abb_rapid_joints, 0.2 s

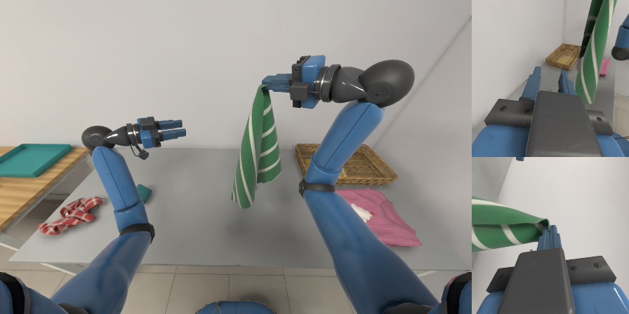R joints 6 62 128 58 -105 -95, 542 -85 1472, 64 75 -17, -6 27 96, 2. L joints 23 39 114 81 -94 -41, 588 193 1308, 48 -86 -14, -86 -44 -24, 36. Torso joints 668. Base. Head 0 42. Camera 114 0 1600, 74 0 -67, 0 -100 0
T_ROB_R: MoveAbsJ [6.5,61.7,128.0,57.6,-105.3,-94.7], vmax, fine, tool0;
T_ROB_R: g_MoveTo 2.0;
T_ROB_L: MoveAbsJ [23.1,39.1,113.8,80.9,-94.3,-41.1], vmax, fine, tool0;
T_ROB_L: g_MoveTo 35.6;
Set_torso [667.6];
Set_base [0.0,0.0,0.0];
Set_head [0.0,42.0];

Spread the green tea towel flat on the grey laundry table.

T_ROB_R: g_MoveTo 0.2;
Set_base [0.0,-0.1,0.0];
Set_head [0.0,42.2];
